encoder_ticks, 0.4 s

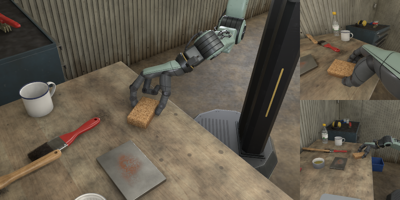R joints -72 16 97 -41 -79 95, 399 550 25, 22 51 -83, 95 -29 7, 59, tips 20 16 149, 31 94 150, 8 94 150, -13 48 80. Torso joints 668. Camera 288 1220 610, 11 -76 -64, -99 -15 0
1230,2225,3151,1587,1145,3128,59,20,16,149,31,94,150,8,94,150,-13,48,80,668

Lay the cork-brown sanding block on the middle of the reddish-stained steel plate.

1230,2225,3150,1587,1146,3128,42,21,32,147,30,85,149,8,84,148,-13,48,74,668
